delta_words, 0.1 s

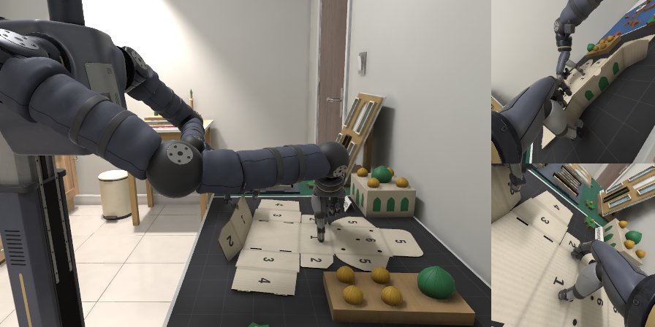R 175 362 801, 1 100 1, 20 -1 98, 80, tips 15 -3 124, 23 92 126, 7 92 124, -10 41 65, -21 39 59. L -9 328 891, 38 90 -23, -77 44 46, 39, tips 15 -10 115, 15 -83 116, 6 -44 74, -10 -40 66, -21 -39 60. Base. Camera 378, 0 24 97, 100 2 0

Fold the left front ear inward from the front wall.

R left 2 down 18 near 3 tipleft 1 close 1t500503501i500502500m500502501r500500499l500500500 L right 15 away 6 cw 1 close 1t500500500i500500500m500500500r500500500l500500501 B500500500
